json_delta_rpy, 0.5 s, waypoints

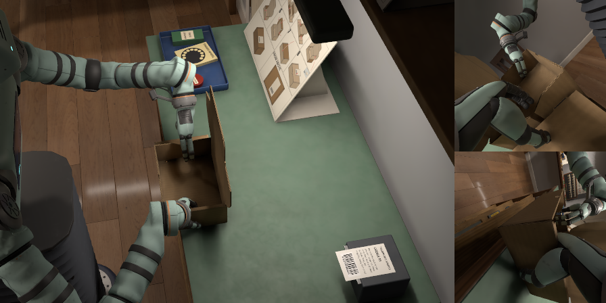R 483 -113 816, 49 -4 -87, 6 100 -2, 5, tips 11 31 104, 17 48 104, 4 49 104. L 489 105 842, 0 -14 -99, -1 99 -14, 51, tips 13 -8 105, 18 -71 105, 4 -72 106. Base. Camera 399 -1007 2095, 12 65 -75, 98 -19 -1

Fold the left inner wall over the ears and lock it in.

{"right": {"position": {"x": 0.9, "y": -0.1, "z": -4.0}, "rotation": {"roll": 0.0, "pitch": 0.0, "yaw": 0.1}, "grip": 0.00, "thumb": {"thumb_x": 2.5, "thumb_y": 12.4, "thumb_z": -4.6}, "index": {"index_x": 0.0, "index_y": -3.5, "index_z": -0.8}, "middle": {"middle_x": 0.1, "middle_y": -2.8, "middle_z": -1.2}}, "left": {"position": {"x": 2.7, "y": 3.0, "z": -9.9}, "rotation": {"roll": 6.7, "pitch": 0.0, "yaw": -0.4}, "grip": 0.00, "thumb": {"thumb_x": 2.6, "thumb_y": -36.1, "thumb_z": -8.6}, "index": {"index_x": -0.8, "index_y": 27.5, "index_z": -5.3}, "middle": {"middle_x": 0.0, "middle_y": 19.5, "middle_z": -3.0}}, "base": {"forward": -0.1, "left": 0.1, "turn_left": 0.0}}
